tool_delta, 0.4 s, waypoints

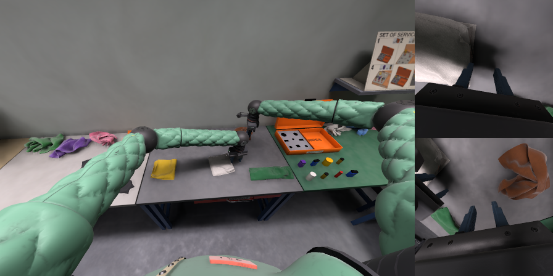R 274 639 684, 0 100 0, 17 0 98, 35. L 188 757 553, 0 100 0, 98 0 18, 46. Base. Head -5 44. Camera 1581, 0 70 71, 100 0 0

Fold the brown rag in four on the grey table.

R500500500 L501521490500500500500 B500500500
